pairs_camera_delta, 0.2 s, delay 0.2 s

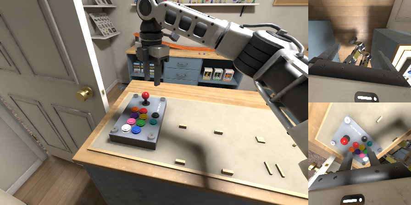R -8 -82 463, 0 80 59, 66 44 -61, 44. L -409 186 124, 0 80 59, 42 -54 73, 110. Base. Camera 418, 0 -81 -59

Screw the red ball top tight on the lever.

done
